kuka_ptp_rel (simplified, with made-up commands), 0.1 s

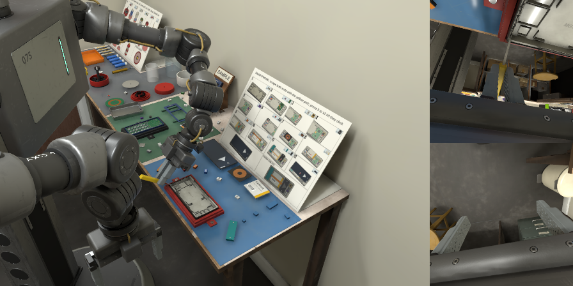R joints 111 50 -122 131 -70 0 -146, 399 -329 179, 0 0 -100, 73 69 0, 110. L joints 70 24 -97 99 -61 18 24, 355 54 62, -51 -43 -75, 64 -77 0, 11. Torso joints 784. Base. Camera 613 -728 797, -10 80 -60, 99 12 0

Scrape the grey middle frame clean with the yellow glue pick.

R: PTP_REL {A1 0.04, A2 -0.01, A3 0.01, A4 0.08, A5 -0.02, A6 0.00, A7 0.09}
L: PTP_REL {A1 0.29, A2 0.19, A3 -0.23, A4 -1.14, A5 -0.26, A6 0.83, A7 -1.18}
L: GRIP(0.0)
